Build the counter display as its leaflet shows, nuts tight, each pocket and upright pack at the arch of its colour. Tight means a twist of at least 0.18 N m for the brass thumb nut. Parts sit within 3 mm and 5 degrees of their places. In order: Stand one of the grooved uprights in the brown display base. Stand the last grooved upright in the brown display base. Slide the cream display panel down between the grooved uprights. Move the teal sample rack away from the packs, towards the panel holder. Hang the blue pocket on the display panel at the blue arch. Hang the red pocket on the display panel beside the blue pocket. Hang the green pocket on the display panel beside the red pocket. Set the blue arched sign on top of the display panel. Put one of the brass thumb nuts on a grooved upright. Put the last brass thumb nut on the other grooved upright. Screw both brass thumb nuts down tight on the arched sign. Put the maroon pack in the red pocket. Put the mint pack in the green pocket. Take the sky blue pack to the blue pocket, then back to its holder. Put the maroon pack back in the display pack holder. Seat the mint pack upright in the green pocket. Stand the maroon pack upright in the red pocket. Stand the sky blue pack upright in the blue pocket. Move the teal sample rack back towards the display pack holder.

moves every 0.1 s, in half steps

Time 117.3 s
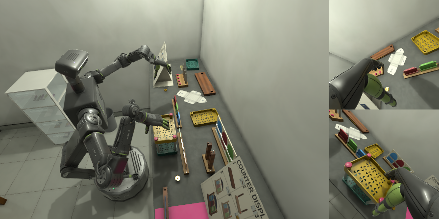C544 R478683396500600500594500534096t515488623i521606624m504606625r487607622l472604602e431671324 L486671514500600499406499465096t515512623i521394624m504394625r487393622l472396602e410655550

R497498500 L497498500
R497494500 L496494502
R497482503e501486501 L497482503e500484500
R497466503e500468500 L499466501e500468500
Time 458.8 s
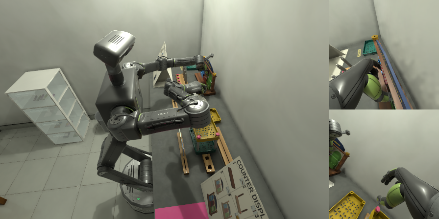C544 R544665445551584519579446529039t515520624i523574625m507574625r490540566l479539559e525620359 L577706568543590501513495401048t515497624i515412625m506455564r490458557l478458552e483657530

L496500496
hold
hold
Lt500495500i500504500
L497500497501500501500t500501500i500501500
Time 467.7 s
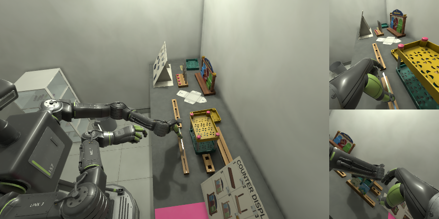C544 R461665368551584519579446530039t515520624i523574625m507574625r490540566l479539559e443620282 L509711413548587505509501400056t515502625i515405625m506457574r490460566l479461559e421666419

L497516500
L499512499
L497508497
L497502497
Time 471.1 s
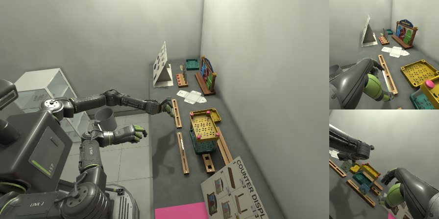C544 R461665368551584519579446530039t515520624i523574625m507574625r490540566l479539559e443620282 L499697444555583507510501401047t515497625i515413625m506456564r490458558l478459552e406661445

L480492556501498496500
L487494534500498497500t502492500i500506500r500499499
L492496514
hold
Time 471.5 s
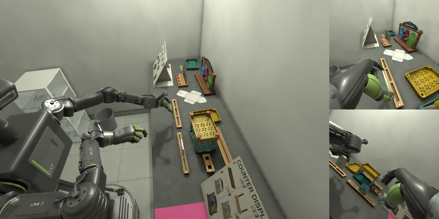C544 R461665368551584519579446530039t515520624i523574625m507574625r490540566l479539559e443620282 L496696453557582507511501401047t516497625i515413625m506456564r490458557l478459552e400660450

L498498496501500499500
hold
Lt499493500i500508500
hold
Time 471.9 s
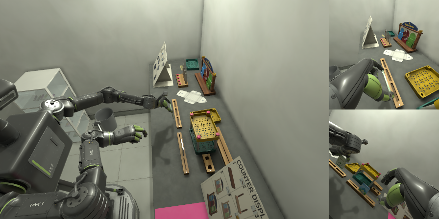C544 R461665368551584519579446530039t515520624i523574625m507574625r490540566l479539559e443620282 L496696453557582507511501401047t516496624i515413625m506456564r490458557l478459552e400661450

L499496499 B504502500
B510505500
B518509499
B525512499
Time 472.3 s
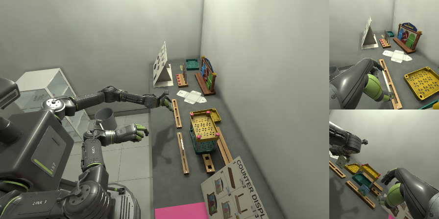C544 R464665370551584519579446530039t515520624i523574625m507574625r490540566l479539559e446620284 L500696455557582507511501401047t515497624i514413625m506456564r490458557l478459552e404661452

B532515499
B537518499
B543521499
B547523499
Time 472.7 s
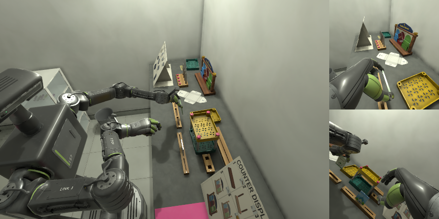C544 R480665379551584519579446529039t515520624i523574625m507574625r490540566l479539559e461620293 L516696464557582507511501401047t515497624i514413625m506456564r490458557l478459552e420661461

B550524499
B552525499
B553526499
B554527498
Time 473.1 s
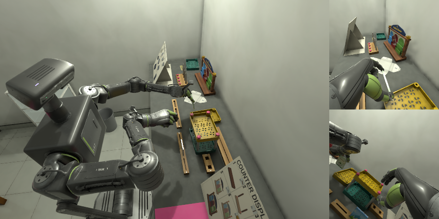C544 R502665392551584519579446529039t515520624i523574625m507574625r490540566l479539559e483620306 L538696477557582507510501401047t515497624i514413625m506456564r490458557l478459552e442661474

B554526498
B552525499
B549524499
B546522499
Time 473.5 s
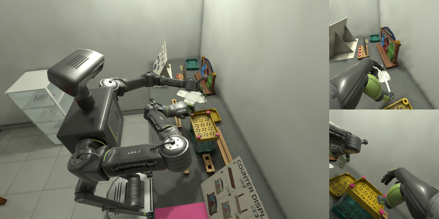C544 R524665405551584518579446529039t515520624i523574625m507574625r490540566l479539559e504620319 L561696490557582506510501400047t515497624i514413625m506456564r490458557l478459552e464661487

B541520499
B535518499
B530515499
B524511499
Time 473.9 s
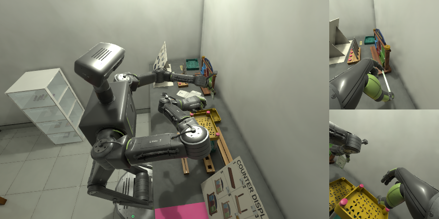C544 R539665414551584518579446529039t515520624i523574625m507574625r490540566l479539559e520620328 L576696499557582506510501400047t515497624i514413625m506456564r490458557l478459552e480661497

B516508500
B509504500
hold
hold
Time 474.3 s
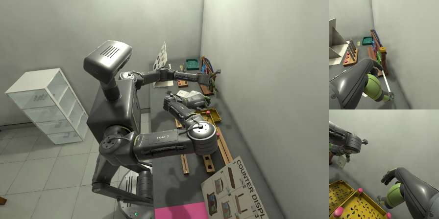C544 R544665417551584518579446529039t515520624i523574625m507574625r490540566l479539559e524620330 L581696501557582506510501400047t515497624i514413625m506456564r490458557l478459552e484661499

hold
Lt499493500i502507500
hold
hold
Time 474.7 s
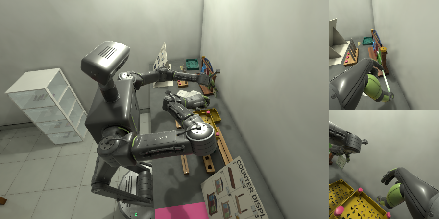C544 R543665416551584518579446529039t515520624i523574625m507574625r490540566l479539559e524620330 L581696501557582506510501400047t514497624i516413625m506456564r490458557l478459552e484661499

hold
hold
hold
hold
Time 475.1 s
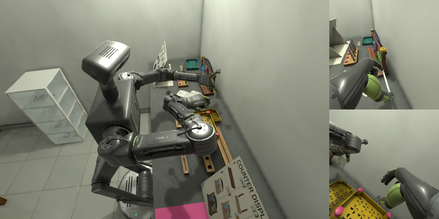C544 R543665416551584518579446529039t515520624i523574625m507574625r490540566l479539559e524620330 L581696501557582506510501400047t514497624i516413625m506456564r490458557l478459552e484661499

L490498510t501492501i499507500
L482500524500500497500
L471500545500500494500
L462502563501498493500
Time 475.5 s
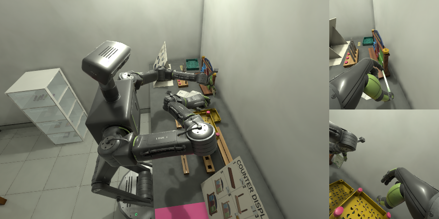C544 R544665416551584518579446529039t515520624i523574625m507574625r490540566l479539559e524620330 L578697507559581506510501400047t514497625i515413625m506456564r490458557l478459552e480660503

L457500575501498493500
L457500580501498493500
L470494584500500492500e450478532
L482490585501500493500e467476523
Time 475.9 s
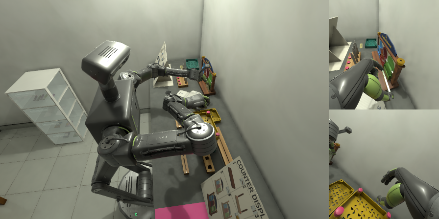C544 R543665417551584518579446529039t515520624i523574625m507574625r490540566l479539559e524620330 L570697524563577507511501401047t514497625i515413625m506456564r490458557l478459552e467657511

L494482582500498494500
L500480575501498496500
L504482556
L502488535500500497500
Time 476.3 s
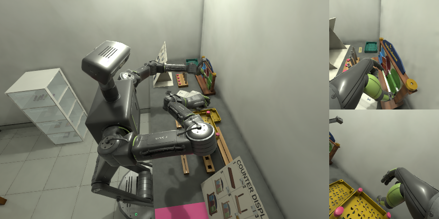C544 R543665417551584518579446529039t515520624i523574625m507574625r490540566l479539559e524620330 L570694541565575508512501401047t514497625i515413625m506456564r490458557l478459552e465655513

L500492514
hold
hold
L504498504493502499500
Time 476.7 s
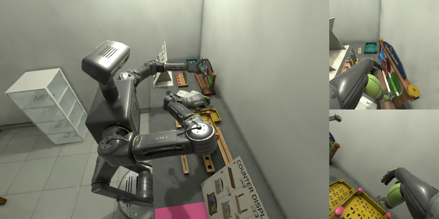C544 R543665416551584518579446529039t515520624i523574625m507574625r490540566l479539559e524620330 L570693543566575508511500401047t514497625i515413625m506456564r490458557l478459552e465654513

L512500511484502496500
L516502512484502496500
L516506507490502499500
L509506503
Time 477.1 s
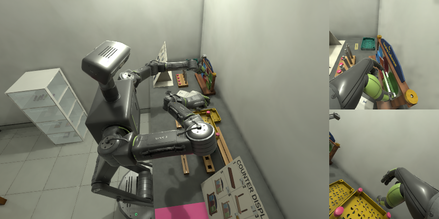C544 R543665417551584518579446529039t515520624i523574625m507574625r490540566l479539559e524620330 L574695546567574499510490401047t514497625i515413625m506456564r490458557l478459552e468655511

L501508499
L497508500t502492500
L497506500503500500500
L497506497507498501500
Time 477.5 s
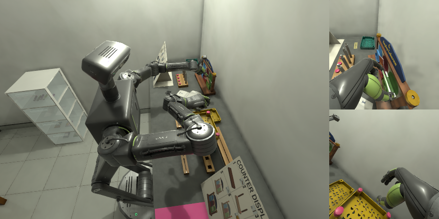C544 R543665416551584518579446529039t515520624i523574625m507574625r490540566l479539559e524620330 L574697546567574500510491401047t516497624i515413625m506456564r490458557l478459552e468656511

L498508490509498503500
L500510489507498501500t499493500
L501508490506498500500
Lt497493500
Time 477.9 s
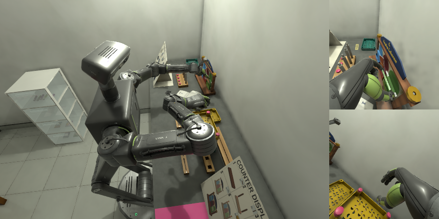C544 R543665416551584518579446529039t515520624i523574625m507574625r490540566l479539559e524620330 L574699545567574505511496401047t517497624i514412625m506456564r490458557l478459552e469657510

L500500494501500501500
hold
hold
L501506496500502506500
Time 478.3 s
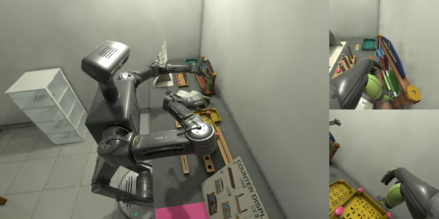C544 R543665416551584518579446529039t515520624i523574625m507574625r490540566l479539559e524620330 L574699545566575505512497401047t516496624i514412625m506456564r490458557l478459552e469657510

L506510494499502510500
L511512497498502514500
L513512498498502517500
L513510498498500520500
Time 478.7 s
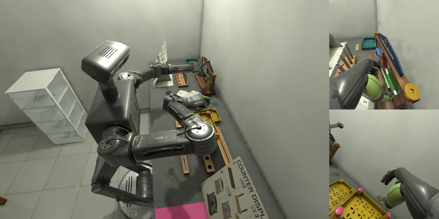C544 R543665416551584518579446529039t515520624i523574625m507574625r490540566l479539559e524620330 L576702545559581503511496401047t515496624i514412625m506456564r490458557l478459552e474657507

L514508500498500520500
L514506500499500518500
L511506500498500517500
L508502500499500516500
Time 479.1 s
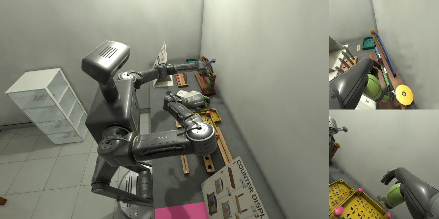C544 R543665416551584518579446528039t515520624i523574625m507574625r490540566l479539559e524620330 L579704545545589501511495401048t515497624i514412625m506456564r490458557l478459552e486655500

L507502498499500513500
L504506496500500508500
L501508496
L497506497501498499500
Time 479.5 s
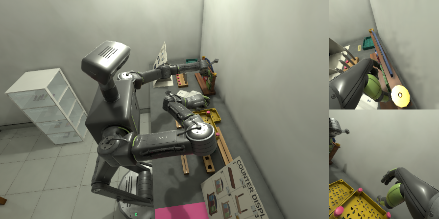C544 R543665416551584518579446529039t515520624i523574625m507574625r490540566l479539559e524620330 L579705545541591501511495401048t513497624i514412625m506456564r490458557l478459552e489655498

L497504497
L497502497501500496500
L494502497
L494500497501500496500
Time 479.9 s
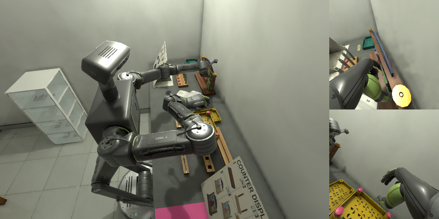C544 R543665416551584518579446529039t515520624i523574625m507574625r490540566l479539559e524620330 L579706545543590501512495401048t514497624i514412625m506456564r490458557l478459552e487656499

hold
L497500497
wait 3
Lt501496500i501504500
L496498499501498499500t500499500i500500501
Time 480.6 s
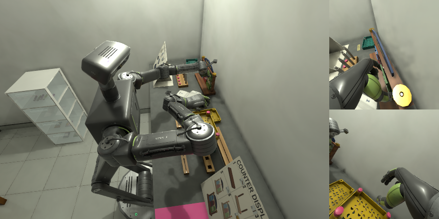C544 R543665416551584518579446529039t515520624i523574625m507574625r490540566l479539559e524620330 L579706545544590501512495401048t514497624i515412625m506456564r490458557l478459552e486656499

Lt500502500i500498500
L497496500t500504500i500497500
L494494500501500499500
L494490497i500498500
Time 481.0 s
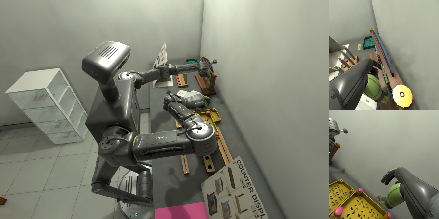C544 R544665416551584518579446528039t515520624i523574625m507574625r490540566l479539559e524620330 L579706545544590502512496401053t514500624i515408625m506456564r490458557l478459552e486656500

L493490499
L494488497t500499500
L494490497
L494490497i500499500
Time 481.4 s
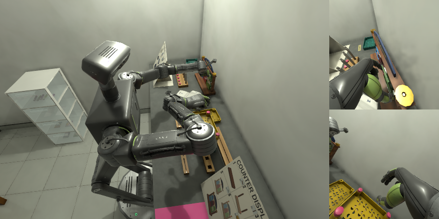C544 R543665416551584518579446529039t515520624i523574625m507574625r490540566l479539559e524620330 L578705545545589502512496401054t514500624i515407625m506456564r490458557l478459552e484656501

L494488497
L491486497e497490506
L486480498
L479474496m500500501r500500501l500500501
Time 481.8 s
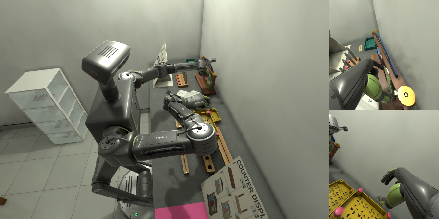C544 R543665416551584518579446528039t515520624i523574625m507574625r490540566l479539559e524620330 L576702545545589502512496401054t514500624i515406625m506456564r490458557l478459552e482654503

L467468494i500501500m500501504r500501504l500502502
L463466492m500500506l501502503
L467470494t501499500m500500506l500501502
L479480493m500500505r500500502l500500502
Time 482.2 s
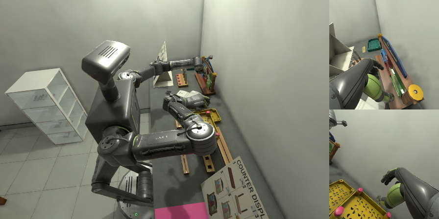C544 R543665417551584518579446529039t515520624i523574625m507574625r490540566l479539559e524620330 L570696545545589502512496401053t514500624i515407625m506456570r490459561l479461555e475653508

L489490495m500501504r500500502l500500502
hold
Lr500500502l500500502
Lr500500502
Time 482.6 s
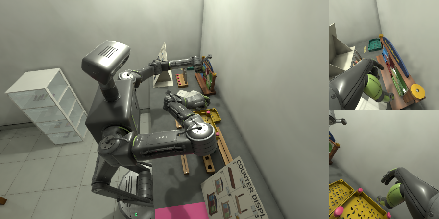C544 R544665416551584518579446528039t515520624i523574625m507574625r490540566l479539559e524620330 L569695544545589502512496401052t515499624i515407625m506457574r490459564l478461558e473652509

Ll500500502
Lr500500502 B496497500
Lr500501501 B490492500
Lr500501501l501500501 B483486501
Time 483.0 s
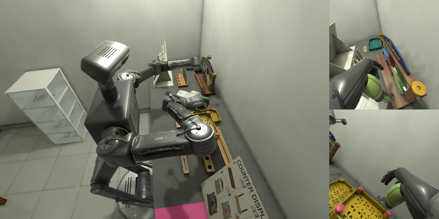C544 R542666415551584518579446529039t515520624i523574625m507574625r490540566l479539559e522620328 L567696542544590501512496401052t515499624i515407625m506457574r490459565l478461559e472652508

Lr500501501 B476481501
B469475501
B463471501
B458467501
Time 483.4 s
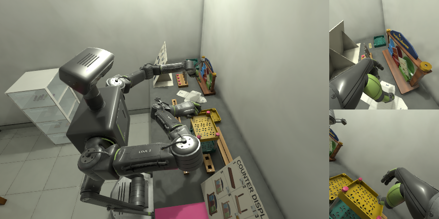C544 R527665402551584519579446529039t515520624i523574625m507574625r490540566l479539559e511619317 L552695530545589502513496401052t515499624i515407625m506457574r490460566l479461559e459652497

B454464501
B450461501
B448459501
B447458501
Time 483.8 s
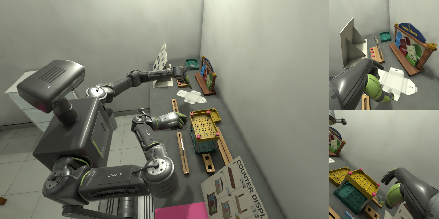C544 R507665383551584519579446529039t515520624i523574625m507574625r490540566l479539559e491620299 L531695511545589502513496401052t515499624i515407625m506457574r490460566l479461559e439652478

B447458502
B447458502
B448458501
B450460501
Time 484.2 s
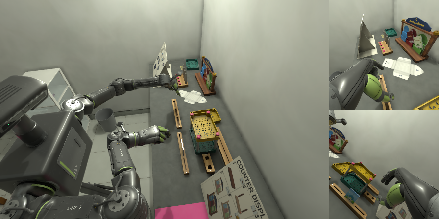C544 R485665363551584519579446529039t515520624i523574625m507574625r490540566l479539559e470620279 L509695491545589502513496401052t515499624i515407625m506457574r490460566l479461559e417652457

B453463501
B458467501
B463471501
L501500501 B469475501
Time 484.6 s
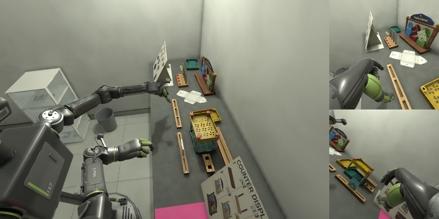C544 R468665347551584519579446530039t515520624i523574625m507574625r490540566l479539559e452620262 L492695475545589502514496401052t515499624i515407625m506457574r490460566l479461559e399652440

B475480501
B481485500
B488491500
hold
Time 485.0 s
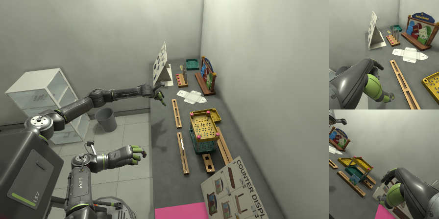C544 R462665341551584519579446530039t515520624i523574625m507574625r490540566l479539559e444620255 L485694469545589503514496401052t515499624i515407625m506457574r490460566l479461559e391652433

hold
hold
hold
hold
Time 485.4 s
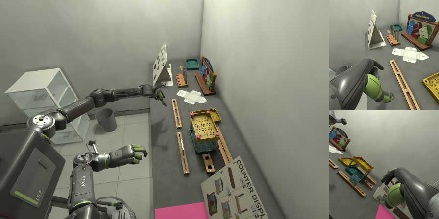C544 R463666342550584519579446530039t515520624i523574625m507574625r490540566l479539559e445620255 L486695470544590502514496401052t515499624i515407625m506457574r490460566l479461559e391652433

hold
hold
hold
hold
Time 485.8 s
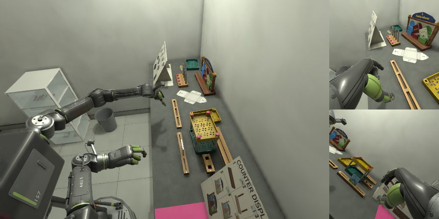C544 R462665341551584519579446530039t515520624i523574625m507574625r490540566l479539559e444620255 L485695470545589502514496401052t515499624i515407625m506457574r490460566l479461559e391652433

hold
L502498483t500504500i500496500
L506498464
L514502442501502499500
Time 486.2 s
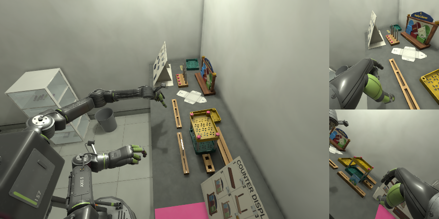C544 R462665341551584519579446530039t515520624i523574625m507574625r490540566l479539559e444620255 L487695465545589502514496401057t515502624i515403625m506457574r490460566l479461559e392653433

L522506422
L527508407503502500500
L530510402
L530510399501502499500e542514468
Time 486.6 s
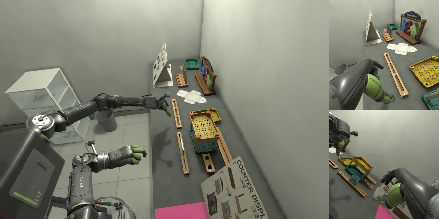C544 R462665341551584519579446530039t515520624i523574625m507574625r490540566l479539559e444620255 L494698445545589503512497401058t515503624i515403625m506457574r490460566l479461559e398657428

L530508399503502497500e542512465
L529506400e544514459
L529508400501502499500e547516454
L530510399501502499500e547516448
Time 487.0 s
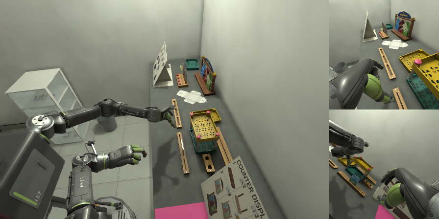C544 R462665341551584519579446530039t515520624i523574625m507574625r490540566l479539559e444620255 L501701423547588504511499401058t515503624i515403625m506457574r490460566l479461559e407660420

L530510399501502499500e548514444
L530510402501502499500e547510439
L529508400501502499500e545510435
L527506405501502499500e542508432
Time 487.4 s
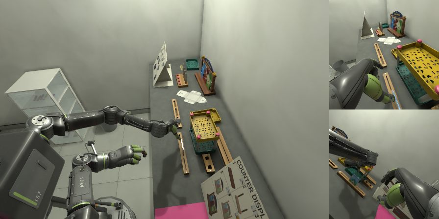C544 R462665341551584519579446530039t515520624i523574625m507574625r490540566l479539559e444620255 L508703402548588504509499400058t515503624i515403625m506457574r490460566l479461559e416662407

L525508413501502499500e537506435
L518504434e527502448
L510502460501500499500e517500464
L504500482
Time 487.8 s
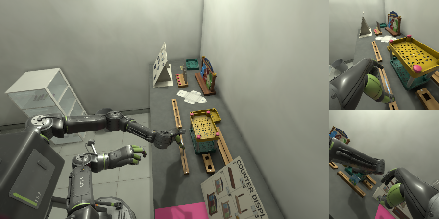C544 R462665341551584519579446530039t515520624i523574625m507574625r490540566l479539559e444620255 L512705390548587505509500400058t515503624i515403625m506457574r490460566l479461559e422663396

hold
hold
hold
hold
hold
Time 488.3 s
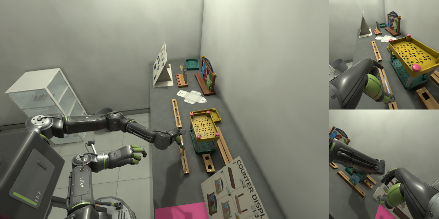C544 R462665341551584519579446530039t515520624i523574625m507574625r490540566l479539559e444620255 L512705390548587504509500400058t515503624i515403625m506457574r490460566l479461559e422663395

L497510497
L496522499
L496526499
L496524499
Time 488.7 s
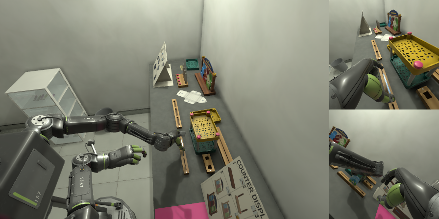C544 R462665341551584519579446530039t515520624i523574625m507574625r490540566l479539559e444620255 L511709390548587504509500400058t515503624i515403625m506457574r490460566l479461559e422665395

L496520499
L497516497
L499512499
L499508499
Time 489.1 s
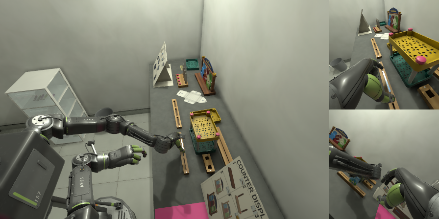C544 R462665341551584519579446530039t515520624i523574625m507574625r490540566l479539559e444620255 L511714390548587504509500400058t515503624i515403625m506457574r490460566l479461559e421667394

hold
L497498497
hold
hold
Lt500492500i500507500
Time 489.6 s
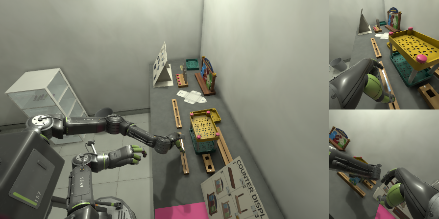C544 R462665341551584519579446530039t515520624i523574625m507574625r490540566l479539559e444619255 L511714390548587504509500400057t515503624i515403625m506457574r490460566l479461559e421667394

L499498499500498500500t500486500i500513500
Lt500487500i500513500
Lt500496500i500503500
Lt500493501i501507501m500500498r500500498l500500498
Lm500500497r500500497
